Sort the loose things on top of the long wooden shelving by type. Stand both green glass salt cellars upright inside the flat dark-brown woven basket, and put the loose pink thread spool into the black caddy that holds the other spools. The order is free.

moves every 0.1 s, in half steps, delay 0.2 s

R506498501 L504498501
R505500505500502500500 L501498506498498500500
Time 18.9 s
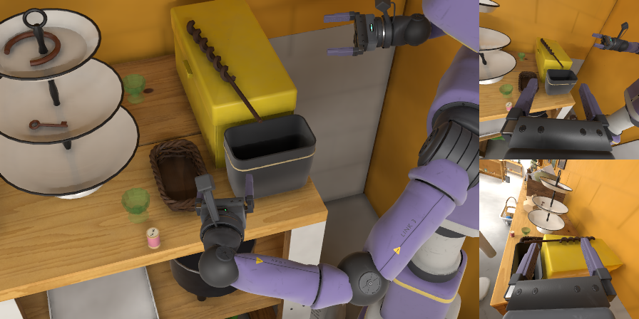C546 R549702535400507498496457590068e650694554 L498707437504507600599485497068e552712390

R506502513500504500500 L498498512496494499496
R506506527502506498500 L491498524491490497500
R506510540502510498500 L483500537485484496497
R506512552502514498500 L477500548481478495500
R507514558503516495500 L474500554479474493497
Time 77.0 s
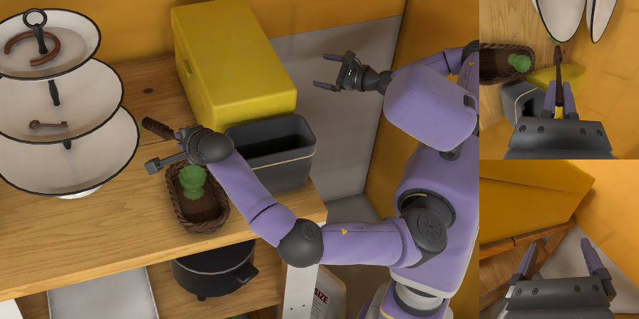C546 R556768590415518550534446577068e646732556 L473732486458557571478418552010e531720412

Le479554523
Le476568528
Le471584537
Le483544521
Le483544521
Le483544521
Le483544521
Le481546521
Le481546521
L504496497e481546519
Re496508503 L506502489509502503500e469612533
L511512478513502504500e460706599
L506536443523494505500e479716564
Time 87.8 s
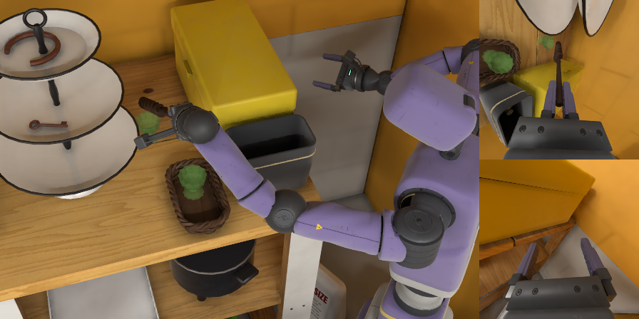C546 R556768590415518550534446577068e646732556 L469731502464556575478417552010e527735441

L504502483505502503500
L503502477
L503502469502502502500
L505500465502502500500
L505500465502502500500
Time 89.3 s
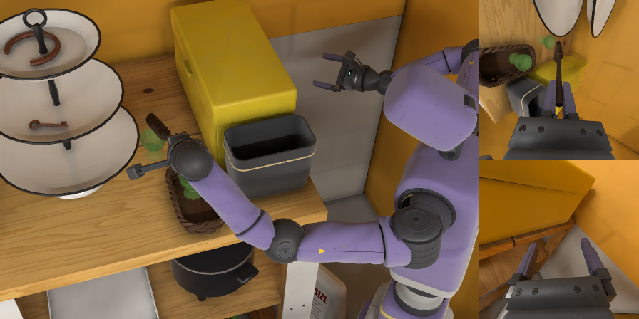C546 R556768590415518550534446577068e646732556 L470732483471555578483416552010e525740428

L503500493496500499500
hold
hold
hold
hold
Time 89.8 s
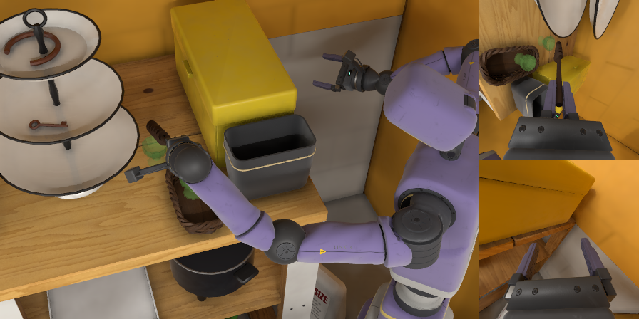C546 R556768590415518550534446577068e646732556 L469733480471557577483418555010e525739427

L505496495
hold
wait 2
L507492495504500501500
L511488492
L519492489507500503500
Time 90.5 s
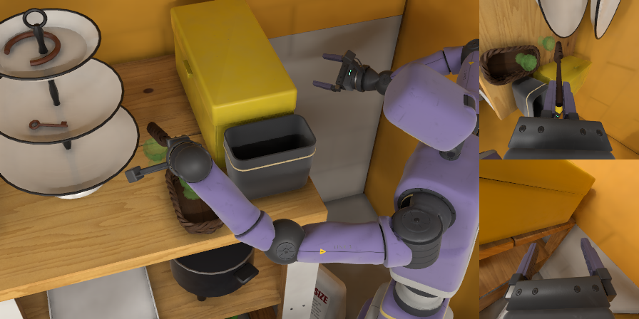C546 R556768590415518550534446577068e646732556 L470733480471558576483419555010e525739427

L528500486510500502500
L532506483512500502500
L530508481511500504500
L522508485
L512506488506500501500
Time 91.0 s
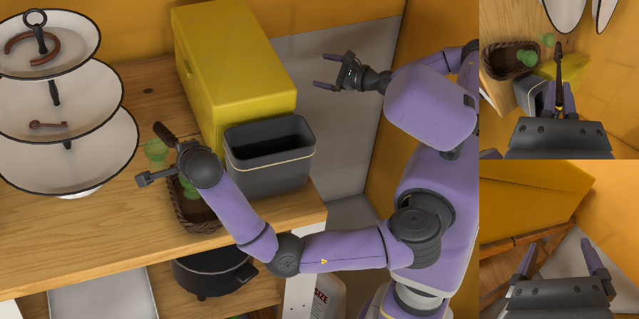C546 R556768590415518550534446577068e646732556 L476733477470555578484417553010e527747420

L504504489
L500498484
L496496476
L496496470505498503500
L495498466
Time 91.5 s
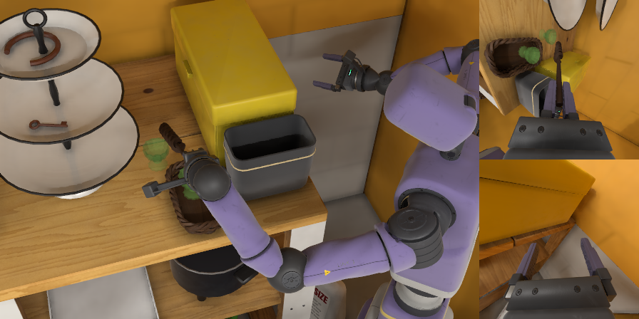C546 R556768590415518550534446577068e646732556 L478735474471554579484416551010e527748417

L495496466
L495496468
L496496470
L496496476
L499496482
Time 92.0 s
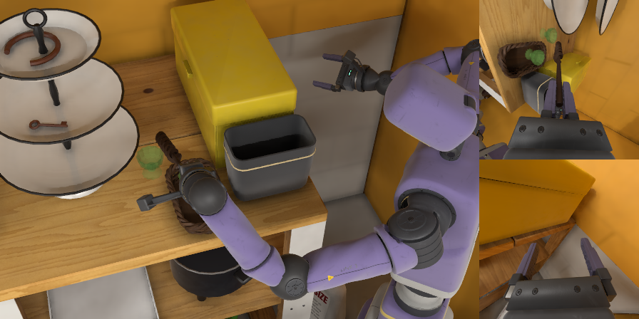C546 R556768590415518550534446577068e646732556 L476735466471553579484416551010e528748414

L501496490507498503500
hold
hold
hold
hold
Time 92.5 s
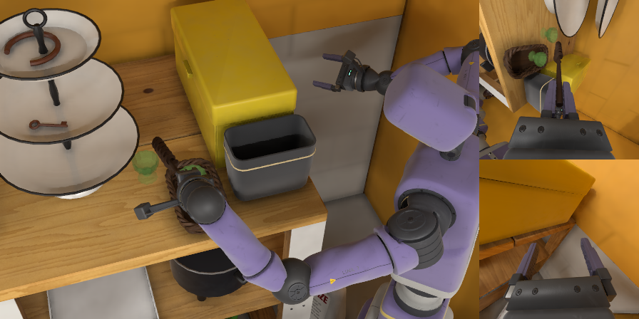C546 R556768590415518550534446577068e646732556 L475735463470553579484415551010e529748412

hold
L500494502509500503500
hold
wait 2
L502492502507498503500
L503490504507496503500
